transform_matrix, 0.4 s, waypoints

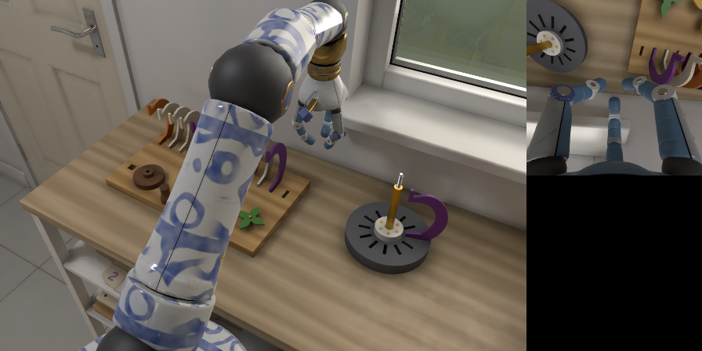R 635 58 203, 2 -3 -100, 42 91 -2, 25, tips 0 -21 146, 18 10 146, -17 10 147. Base. Camera -81 -254 816, 62 39 -68, 52 -85 -2
matrix: -0.909 0.416 0.018 0.635 0.415 0.909 -0.029 0.058 -0.028 -0.019 -0.999 0.203; gripper: 0.025; thumb: 0.000 -0.021 0.146; index: 0.018 0.010 0.146; middle: -0.017 0.010 0.147
base: 0.000 0.000 0.000

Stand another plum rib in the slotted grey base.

matrix: -1.000 0.026 0.014 0.634 0.025 1.000 -0.004 0.166 -0.014 -0.003 -1.000 0.176; middle: -0.018 0.010 0.147
